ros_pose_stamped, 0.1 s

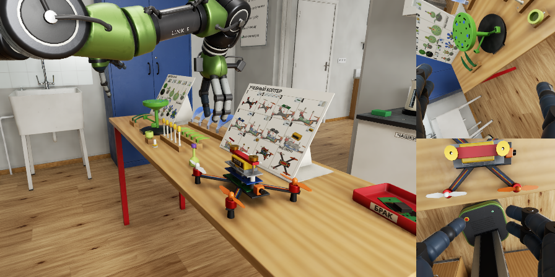R 484 -154 1017, -1 -2 -100, -22 -97 2, 50, tips 0 -34 146, 12 33 147, -12 33 147. L 481 494 1065, 59 41 -70, -58 -39 -72, 126, tips 0 75 145, 12 -74 147, -12 -74 147. Base. Camera 52 -688 1148, 59 76 -27, 79 -62 -1
right_pose: {position: {x: 0.4843, y: -0.1536, z: 1.0174}, orientation: {x: 0.994, y: -0.112, z: -0.002, w: 0.012}}
right_gripper: {position: 0.0504}
right_thumb: {thumb_x: 0.0000, thumb_y: -0.0344, thumb_z: 0.1456}
right_index: {index_x: 0.0115, index_y: 0.0333, index_z: 0.1469}
right_middle: {middle_x: -0.0115, middle_y: 0.0330, middle_z: 0.1471}
left_pose: {position: {x: 0.4815, y: 0.4943, z: 1.0649}, orientation: {x: -0.815, y: 0.430, z: -0.180, w: 0.345}}
left_gripper: {position: 0.1261}
left_thumb: {thumb_x: 0.0000, thumb_y: 0.0752, thumb_z: 0.1454}
left_index: {index_x: 0.0115, index_y: -0.0741, index_z: 0.1465}
left_middle: {middle_x: -0.0115, middle_y: -0.0741, middle_z: 0.1465}
base: {forward: 0.0000, left: 0.0000, turn_left: 0.000}

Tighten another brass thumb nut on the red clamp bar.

finished: true
